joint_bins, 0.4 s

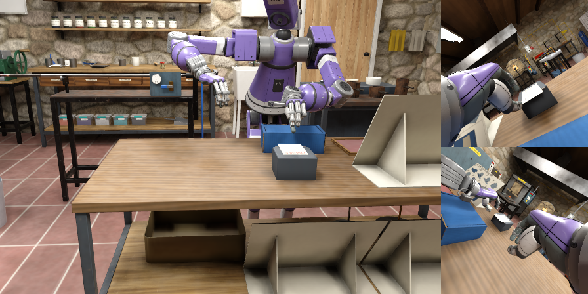R joints 27 96 -13 115 107 -13 -20, 512 -315 173, 37 21 -91, 79 44 42, 13, tips 15 33 124, 21 61 125, 4 61 125, -13 61 122. L joints 82 8 -70 80 -24 -60 77, 683 -78 123, 68 -7 -73, -72 7 -69, 26, tips 15 -27 124, 24 -67 126, 7 -68 126, -9 -41 66. Torso joints 399. Base. Camera 1886 -407 416, -96 6 -29, 6 100 1

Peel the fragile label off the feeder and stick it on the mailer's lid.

128 127 128 128 128 128 128 34 128 128 128 128 128 128 128 128 128 128 128 128 129 108 126 101 112 126 141 69 128 128 128 128 128 128 128 128 128 128 128 128 128 128 128 128
